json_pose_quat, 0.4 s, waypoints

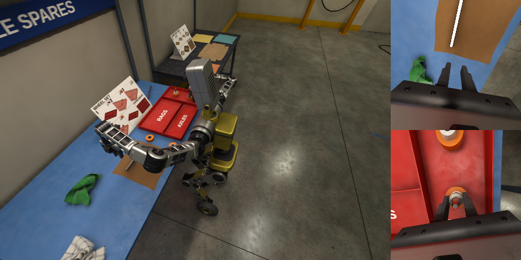R 336 -414 52, 25 2 -97, 11 -99 0, 31. L 419 405 203, 0 0 -100, -100 0 0, 25. Base. Camera -159 777 1005, 24 -63 -74, -94 -35 0
{"right": {"position": [0.336, -0.414, 0.052], "rotation": [0.005, -0.990, -0.054, -0.128], "gripper": 0.031}, "left": {"position": [0.419, 0.405, 0.203], "rotation": [0.002, 0.708, -0.706, 0.000], "gripper": 0.025}, "base": [0.000, 0.000, 0.000]}

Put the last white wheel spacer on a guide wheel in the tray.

{"right": {"gripper": 0.050}, "left": {"position": [0.419, 0.405, 0.202]}}
